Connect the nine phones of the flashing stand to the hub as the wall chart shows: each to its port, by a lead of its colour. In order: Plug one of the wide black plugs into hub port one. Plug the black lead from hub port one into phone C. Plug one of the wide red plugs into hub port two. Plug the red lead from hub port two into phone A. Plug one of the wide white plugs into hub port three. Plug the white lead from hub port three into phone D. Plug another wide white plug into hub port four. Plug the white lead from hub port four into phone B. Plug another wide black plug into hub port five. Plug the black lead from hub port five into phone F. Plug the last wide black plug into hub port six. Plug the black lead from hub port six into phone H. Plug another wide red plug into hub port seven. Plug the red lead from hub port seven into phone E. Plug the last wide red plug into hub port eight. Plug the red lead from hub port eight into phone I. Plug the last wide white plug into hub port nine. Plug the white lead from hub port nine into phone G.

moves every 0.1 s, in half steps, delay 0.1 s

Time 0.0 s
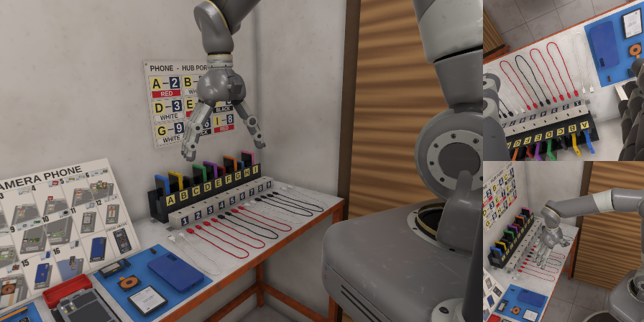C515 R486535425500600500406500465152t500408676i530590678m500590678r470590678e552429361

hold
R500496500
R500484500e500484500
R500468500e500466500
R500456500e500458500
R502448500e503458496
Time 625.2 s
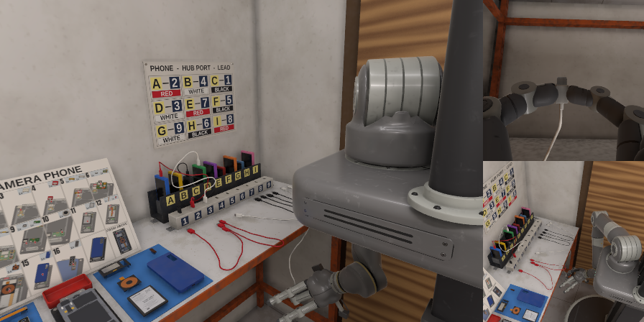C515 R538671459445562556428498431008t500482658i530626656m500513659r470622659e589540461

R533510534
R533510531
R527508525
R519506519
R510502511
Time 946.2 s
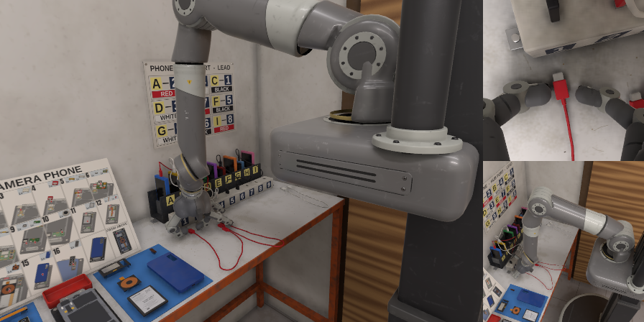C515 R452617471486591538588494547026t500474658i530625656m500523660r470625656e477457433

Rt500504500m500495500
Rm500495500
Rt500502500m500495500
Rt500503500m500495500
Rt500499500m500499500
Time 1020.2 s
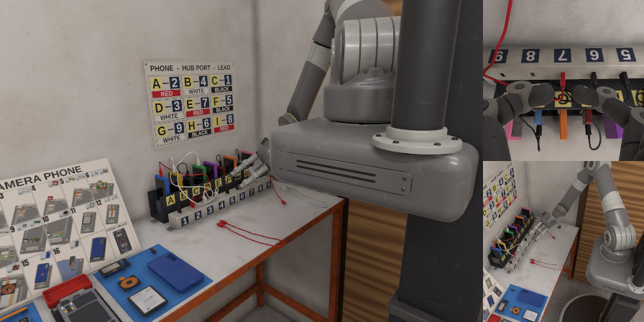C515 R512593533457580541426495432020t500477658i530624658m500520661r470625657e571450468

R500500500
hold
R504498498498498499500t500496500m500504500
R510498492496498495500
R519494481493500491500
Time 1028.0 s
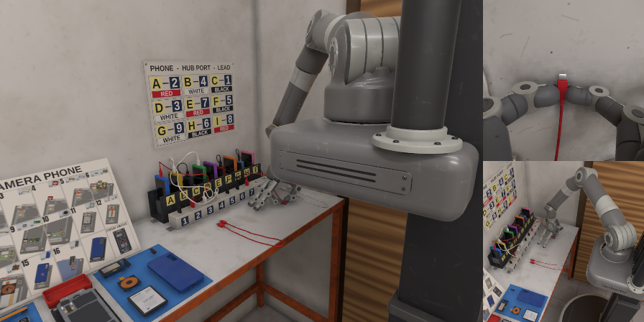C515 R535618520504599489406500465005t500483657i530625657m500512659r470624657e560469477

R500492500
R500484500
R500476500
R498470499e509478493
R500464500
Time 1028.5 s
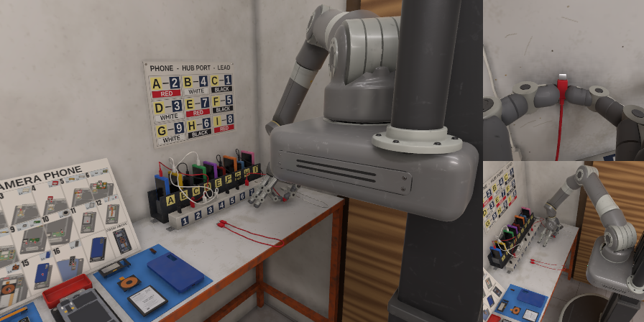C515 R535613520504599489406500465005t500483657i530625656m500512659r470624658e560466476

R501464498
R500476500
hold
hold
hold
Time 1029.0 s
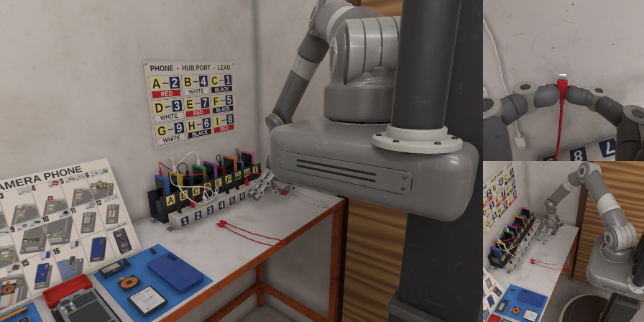C515 R535607520504599489406500465005t500483657i530625656m500512659r470624658e562461474

hold
R502490497
R506480494
R508464491
R511448486
R513432482
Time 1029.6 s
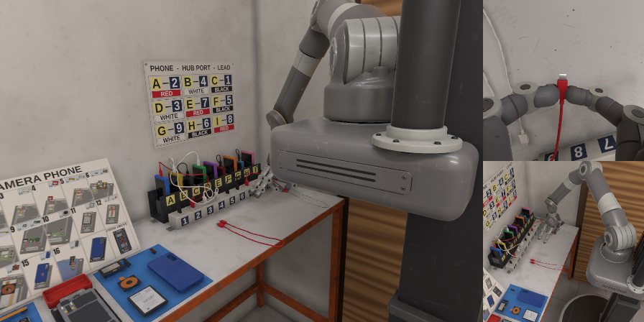C515 R536603519504599489406500465005t500483657i530625656m500512659r470624658e563457473

R517424480
R520420479498504499500
R518416478500506500500
R519414476503510499500
R520414475503514499500
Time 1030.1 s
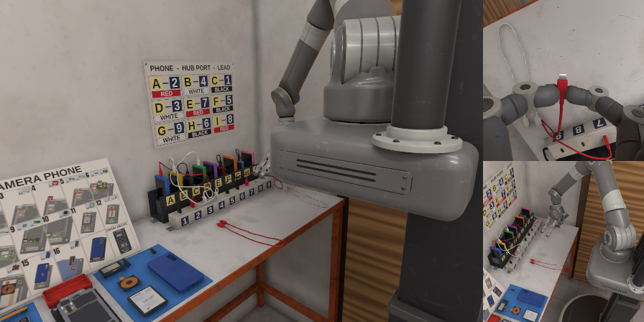C515 R540582513504599490406500467005t500483657i530625656m500512659r470624658e567438462

R520412475504518500500
R522410476506522501500e518432431
R522410476506522501500
R522414476505522503500
R517424480503520502500
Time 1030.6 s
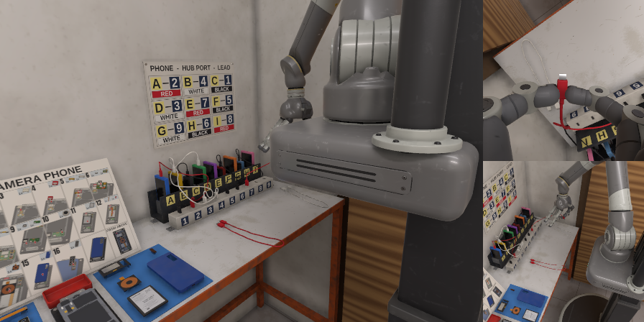C515 R546557506502600496401501484005t500483657i530625656m500512659r470624658e570418444

R513438482503516502500
R510456487502510501500
R507472492500506500500
R504488498500504500500
hold
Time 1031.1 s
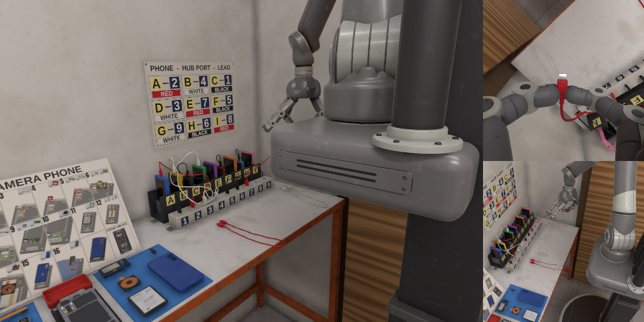C515 R550541502500600500400500498005t500483657i530625656m500512659r470624658e569408430

R500500500
hold
hold
hold
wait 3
Re512502500
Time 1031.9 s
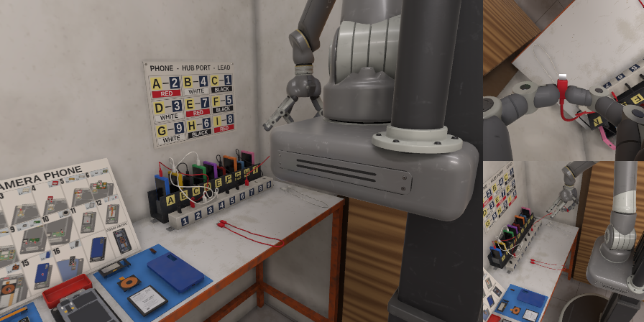C515 R550541502500600500400500498005t500483657i530625656m500512659r470624658e569408429

hold
Re521506501
R500502500
R508510498504502500500
R515520495507504500500
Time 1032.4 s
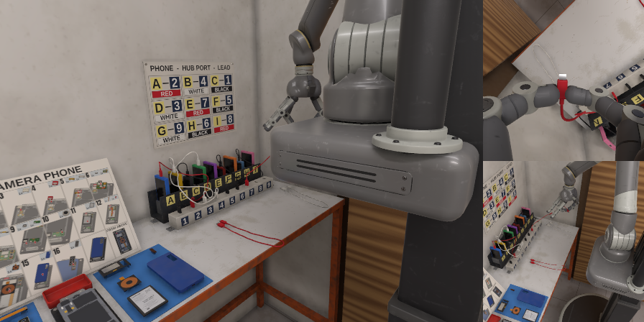C515 R550541502500600500400500499005t500483657i530625656m500512659r470624658e573409430

R525538489512506500500
R535554488516508500500
R544570485519510500500
R545580480520510498500
R538584479518510497500
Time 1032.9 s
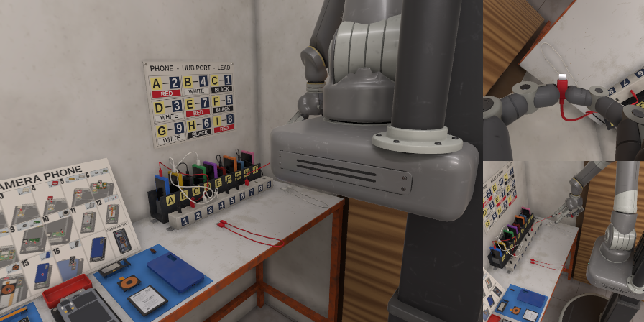C515 R559556499501599513400500506005t500483657i530625656m500512659r470624658e574409430

R530582481515508498500
R521568485510506499500e458522547
R513552487507504500500e452522541
R510546487
R509546489504502498500
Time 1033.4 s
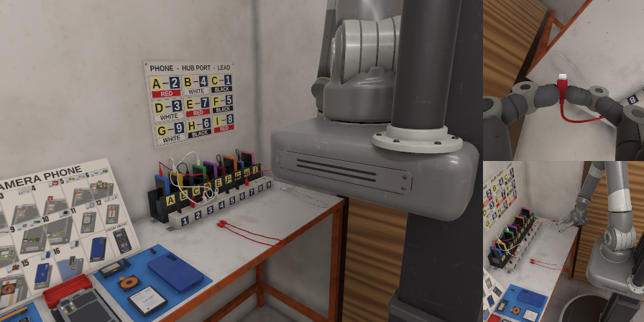C515 R566576495503597523401500513005t500483657i530625656m500512659r470624658e566415442

R512552488505504499500
R512558488505504499500
R514560488505502499500
R517562487507496500500
R517562487509490501500
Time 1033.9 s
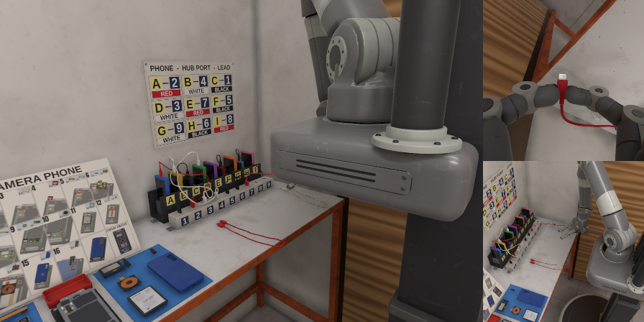C515 R569591491503596527401499514005t500483657i530625656m500512659r470624658e544428456

R514554488510482503500
R511540490510474503500
R508530491510470506500
R505526491512468507500
R507526492512466507500
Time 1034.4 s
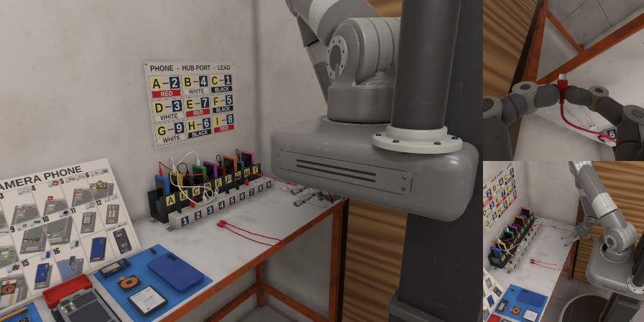C515 R572603489492593535400494492005t500483657i530625656m500512659r470624658e543445467

R506524494512466507500
R506524494515466507500
R507524492515468507500
R507524492515468507500
R507526492517468506500
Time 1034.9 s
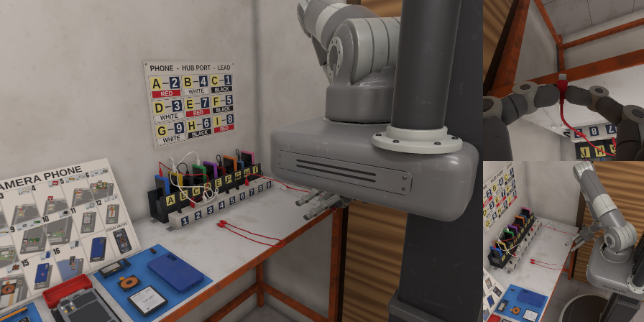C515 R573610487474588541409492459005t500483657i530625656m500512659r470624658e553458473

R509526493519470504500
R506526494519472504500
R503532495517474506500
R505538496516478505500
R503550499513486505500
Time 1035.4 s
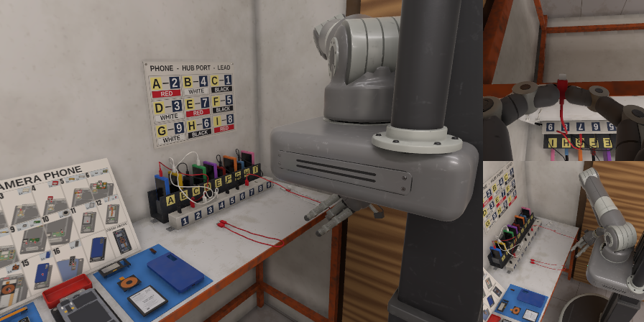C515 R574618486458579545424497435005t500483657i530625656m500512659r470624658e566473477

R499560502511492504500
R496562502509500501500
R496558502508506498500
R492548505510514495500
R491536507512520491500
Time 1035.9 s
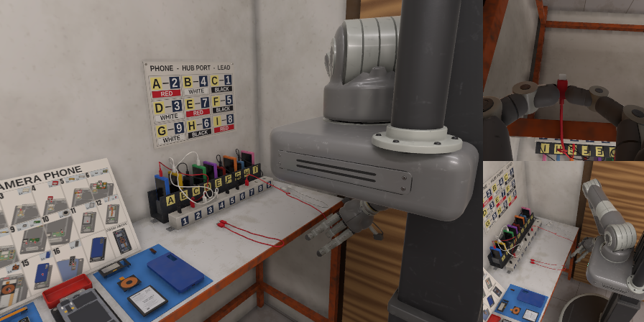C515 R573634487456573552426503433005t500483657i530625656m500512659r470624658e574491477

R491528507513524487500
R491522507515528483500
R492516505516530484500
R494514506516530484500
R495512504515530483500
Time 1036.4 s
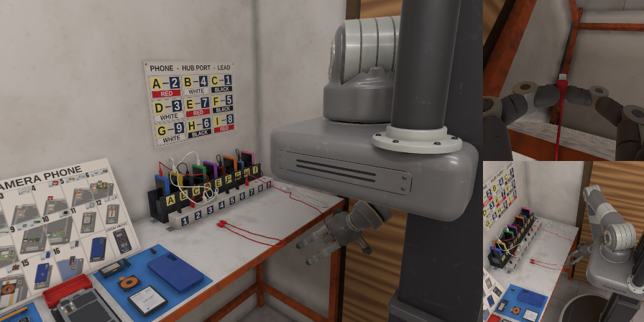C515 R572641489480569570413521455005t500483657i530625656m500512659r470624658e576500476

R496508502515530483500
R497508501516530484500
R500508500518530483500
R501506498518528483500e531558476
R502504497516528484500
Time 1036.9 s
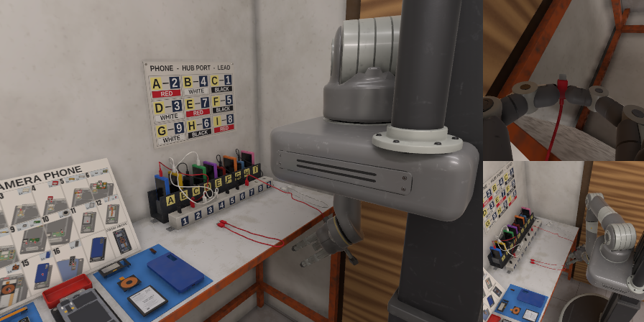C515 R572643490512558581410540484005t500483657i530625656m500512659r470624658e580512473

R502502497516528484500
R503504495515528486500
R505504496514524488500
R505502496512520488500
R502500497507512492500
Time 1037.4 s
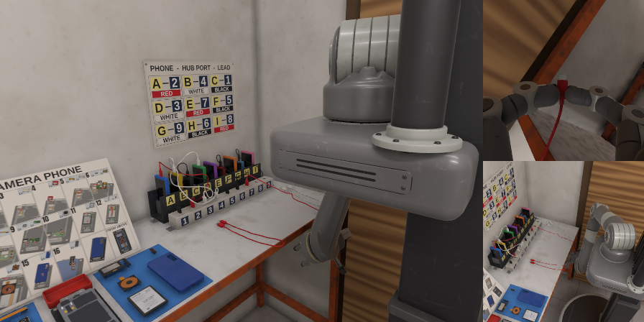C515 R574644489539544581416552512005t500483657i530625656m500512659r470624658e587528465

R501500498504504498500
R500500500
Re508504495
hold
hold
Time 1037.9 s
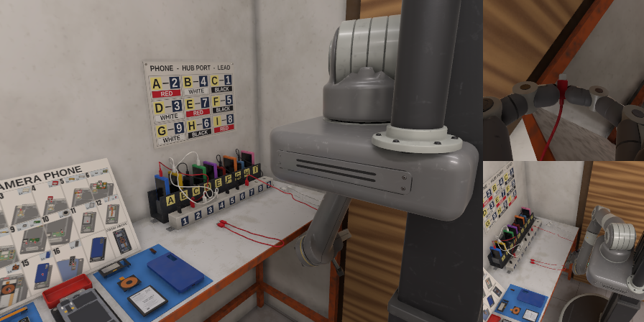C515 R574644489543541580418554517005t500483657i530625656m500512659r470624658e589532462

hold
hold
hold
R499500502
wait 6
Rt500506497m500489495r500503498
Rt500500499m500499500r500501500
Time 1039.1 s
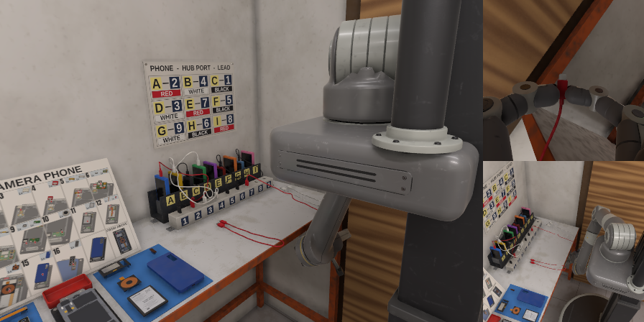C515 R574643489543541580417554517005t500483657i530625656m500512659r470624658e589532462

Rt500498500m500501500
Rt500497500m500503500
Rt500497500m500503499
Rt500492500m500509499
Rt500488502m500513500
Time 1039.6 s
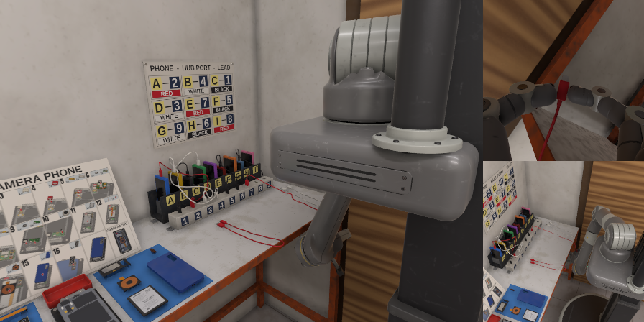C515 R574644489543541580417554517012t500480657i530625656m500515660r470623659e589532462

Rt500491501
Rr500502498
hold
hold
hold
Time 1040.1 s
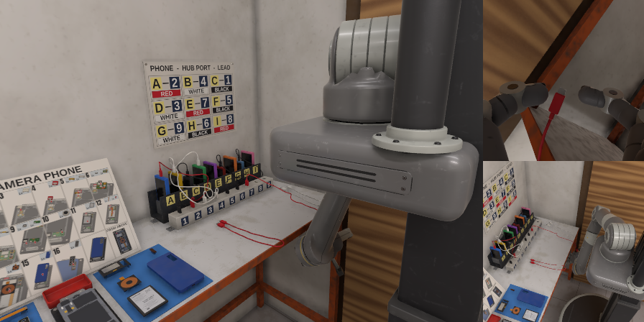C515 R574644489543541580417554517034t500470658i530625656m500527660r470623659e589532462

Rr500503497
Rt500501500
hold
hold
hold
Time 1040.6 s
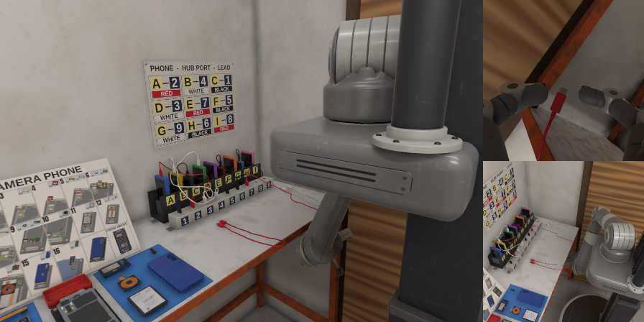C515 R574644489543541580417554517034t500470658i530625656m500528660r470622659e589532462

hold
R500502500
R500512500e500514500
R500526500e500528500
R500530500e500532500
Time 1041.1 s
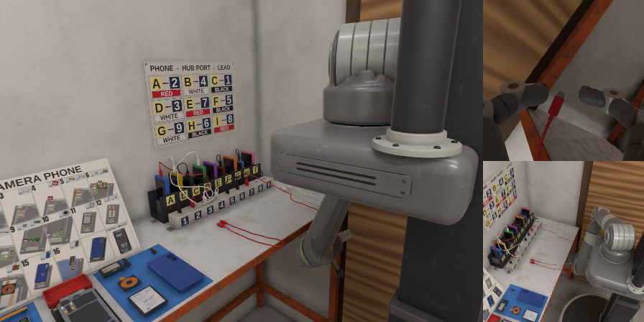C515 R574646489543541580417554517033t500471658i530625656m500528660r470622659e589533462

R500522500e500524500
R500510500
hold
hold
hold
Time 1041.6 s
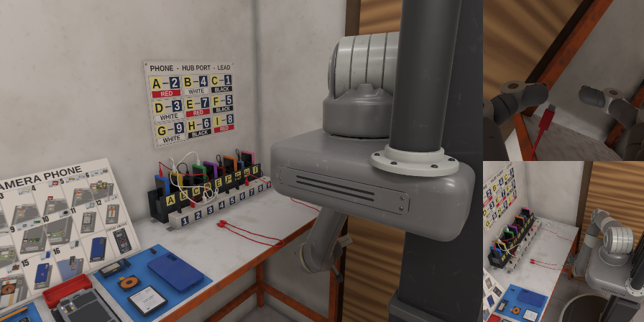C515 R574650489543541581417554517033t500471658i530625656m500528660r470622659e589538462

R501498494499496502500t500503500m500497500r500503498
R502496485495490504500t500503499i500498502m500495498r500501499
R501492475491482507500t500503500i500499500m500497500r500502498
R498488468487476511500t500503499i500498502m500495498r500499500
R496484465486474512500t500507497i500494505m500489496r500494505
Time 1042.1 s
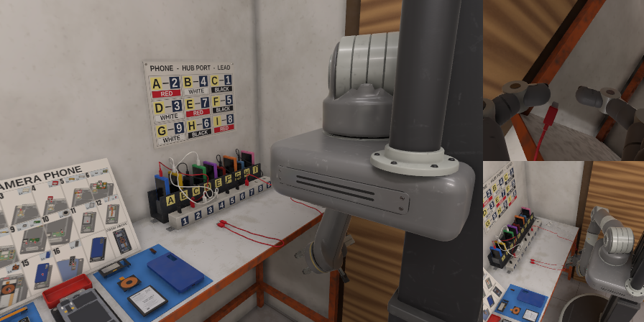C515 R574648485533546582414551505027t500473658i530624658m500524659r470624658e589534464

R495482466486474512500t500500499i500501500m500498500r500501499
R502478478484472511500t500499501m500503502e482440526
R512476491484472511500
R519476500483472513500i500502498
R521474503485470514500
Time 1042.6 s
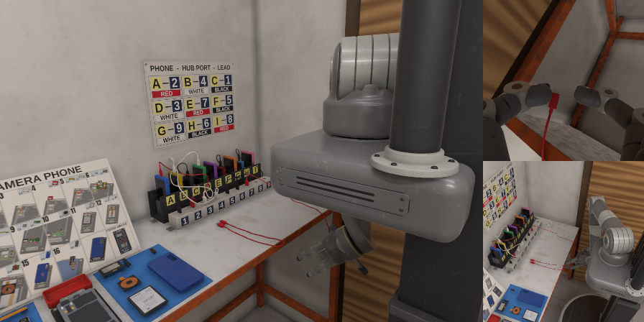C515 R574643479505561579411539475025t500474658i530624658m500523660r470624657e584518472

R520474505486470512500
R519476507484470511500
R514480511483470513500
R508482514483470513500
R506484517484470511500
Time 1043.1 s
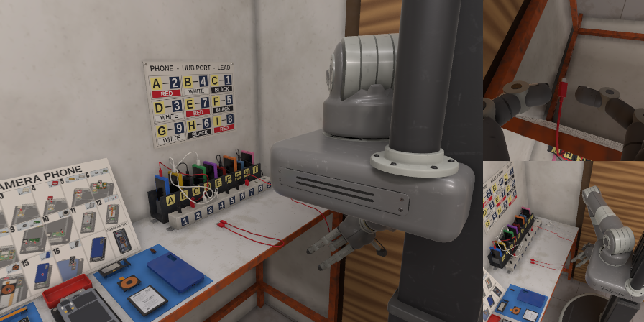C515 R578637480475570566419522446026t500474658i530625657m500524660r470624657e575502476

R505484519483470513500
R503484518485470514500
R503486518486472512500
R503488514489478510500
R501492510491486507500
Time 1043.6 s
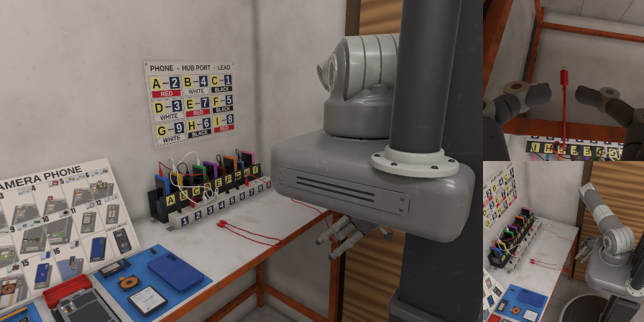C515 R579633484450574545436504424026t500474658i530625657m500524660r470624657e569496478

R500496504496492502500
hold
R500500500500500500500
hold
hold
R497504501499494497500
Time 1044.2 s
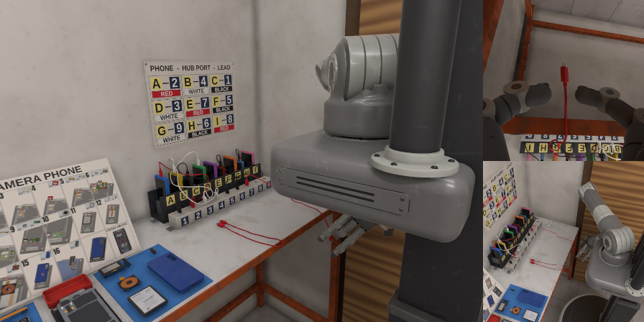C515 R579632485447574541440500420026t500474658i530625657m500524660r470624657e569496478

R496508502498488492500
R491512507497480486500
R488514509496474484500
R488516509495472481500
R488518509494470483500
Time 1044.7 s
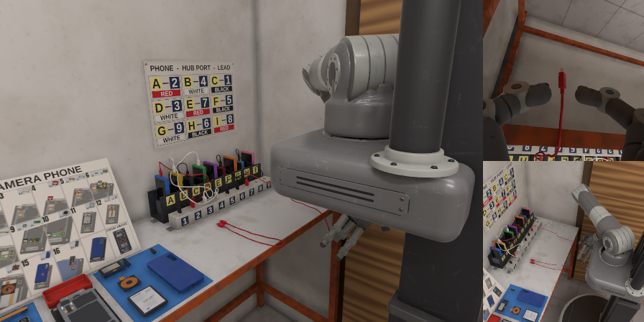C515 R577635486449581529455504411026t500474658i530625657m500524660r470624657e559498479

R485516510495474485500
R482512510496482488500
R483506509497490493500
R485502505
hold
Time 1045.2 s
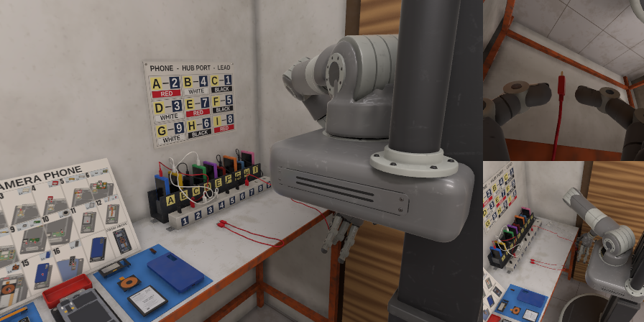C515 R573638488453587517472504404026t500474658i530625657m500524660r470624657e545500479

hold
hold
Rt500506500m500496500
Rm500495500
Rt500506500
Rt500504500m500495500
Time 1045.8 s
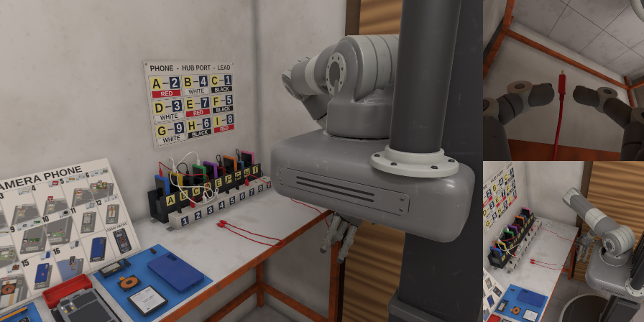C515 R572638489453587517472504404018t500478658i530625657m500520660r470624657e544500479

Rt500503500m500495500
Rt500503500m500495500
Rt500503499m500495500
Rt500504499m500495500
Rm500495500
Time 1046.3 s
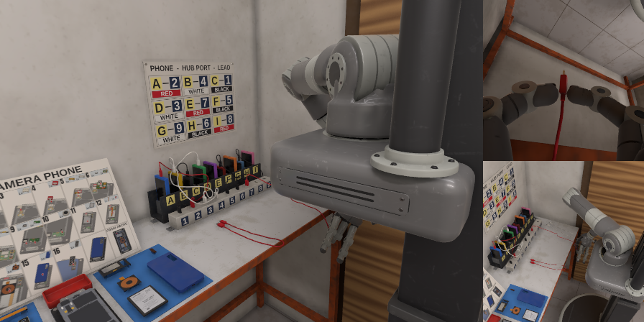C515 R572638489453587517472504404008t500482658i530625657m500514660r470624657e544500479

Rt500501500m500500501
Rt500503498i500497503m500493496r500498502
Rt500508495i500493506m500485490r500493506
Rt500512492i500493506m500479485
Ri500492506m500481487r500492506
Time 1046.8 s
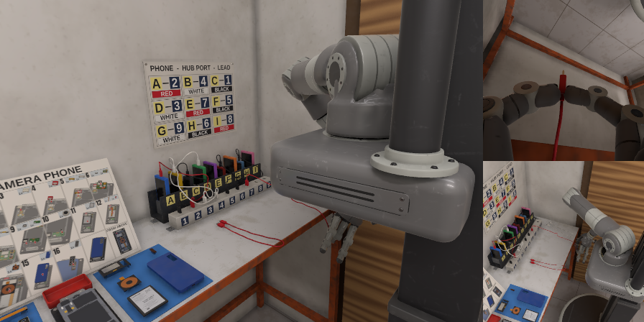C515 R572638489453587517472504404002t500485657i530621660m500510659r470621660e544500479

Rt500513493i500492506m500480487r500492506
Rt500512494i500492506m500480488r500492506
Ri500492505r500492505
Ri500508494r500508494
Ri500512491r500512491
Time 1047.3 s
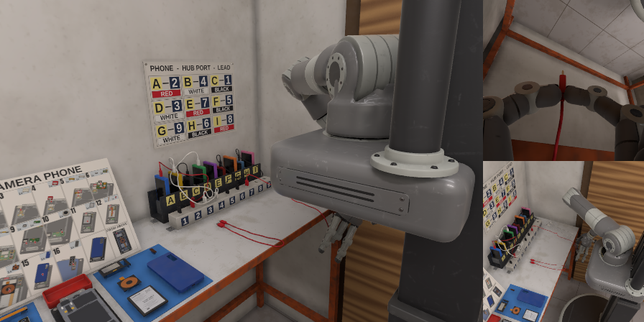C515 R572638489453587517472504404001t500485657i530609669m500510659r470609669e544500479

hold
Ri500509492m500480487r500509492
hold
hold
hold
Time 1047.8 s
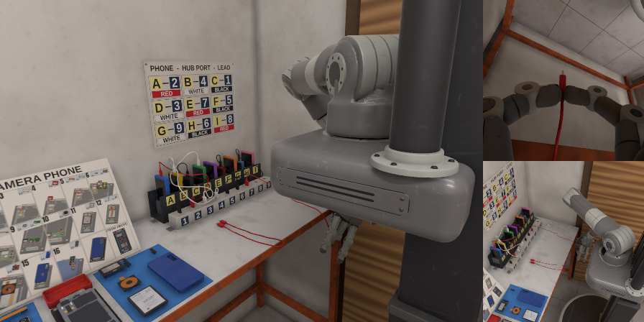C515 R572638489453587517472504404001t500485657i530625656m500510659r470625656e544500479

hold
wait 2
R501490498
R502478497
R503464495
R505456496
